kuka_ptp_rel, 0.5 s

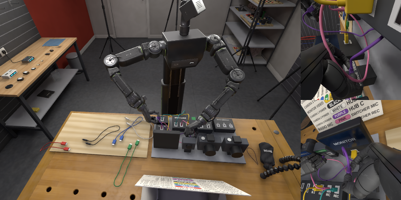R joints 51 82 -76 111 115 -20 54, 477 -258 151, 7 92 -38, 84 -26 -48, 3, tips 15 26 91, 15 46 92, 6 37 53, -9 36 47, -18 35 43. L joints 67 16 -97 71 94 -10 -81, 601 -96 69, 70 -27 -66, 28 96 -10, 3, tips 15 -27 91, 16 -48 92, 6 -37 53, -9 -36 47, -18 -36 43. Torso joints 849. Base. Camera 1132 -398 925, -73 10 -68, 16 99 -4

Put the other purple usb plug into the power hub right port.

R: PTP_REL {A1 0.00, A2 -0.26, A3 0.06, A4 -0.39, A5 0.20, A6 -0.18, A7 -0.20}
R: GRIP(0.0)
R: SET_thumb({thumb_x -1.3, thumb_y 0.7, thumb_z -0.7})
R: SET_index({index_x 0.1, index_y -0.2, index_z -1.7})
L: PTP_REL {A1 -2.07, A2 -1.32, A3 3.90, A4 -3.16, A5 3.75, A6 -2.71, A7 -6.82}
L: GRIP(0.0)
